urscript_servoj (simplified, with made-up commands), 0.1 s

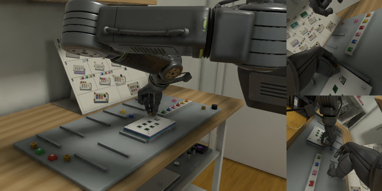R joints 112 57 -118 120 105 -39 -15, 442 -127 139, 0 0 -100, 34 94 0, 11, tips 15 23 90, 14 56 91, 6 36 62, -8 34 55, -18 33 50. L joints 92 27 -113 123 39 -65 88, 430 -3 49, 0 0 -100, -90 43 0, 8, tips 13 -28 104, 19 -48 105, 5 -49 105, -8 -35 55, -18 -34 49. Torso joints 669. Base. Camera -41 673 361, 58 -76 -30, -79 -61 3
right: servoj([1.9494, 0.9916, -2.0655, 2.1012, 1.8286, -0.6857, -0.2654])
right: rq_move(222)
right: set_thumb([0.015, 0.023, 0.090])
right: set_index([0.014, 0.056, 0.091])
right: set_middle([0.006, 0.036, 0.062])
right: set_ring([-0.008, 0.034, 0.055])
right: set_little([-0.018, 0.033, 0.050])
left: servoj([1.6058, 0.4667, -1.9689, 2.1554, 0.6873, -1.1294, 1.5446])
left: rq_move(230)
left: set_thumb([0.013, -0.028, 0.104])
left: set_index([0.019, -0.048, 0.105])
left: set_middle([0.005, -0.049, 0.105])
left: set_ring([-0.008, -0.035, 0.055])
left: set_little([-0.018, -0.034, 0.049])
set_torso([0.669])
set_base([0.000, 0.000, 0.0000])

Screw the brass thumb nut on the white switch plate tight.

right: set_index([0.014, 0.057, 0.091])
left: rq_move(255)
left: set_thumb([0.010, -0.038, 0.101])
left: set_index([0.020, -0.040, 0.103])
left: set_middle([0.007, -0.046, 0.103])
left: set_ring([-0.008, -0.035, 0.054])
left: set_little([-0.017, -0.033, 0.048])
set_base([0.000, 0.000, -0.0004])
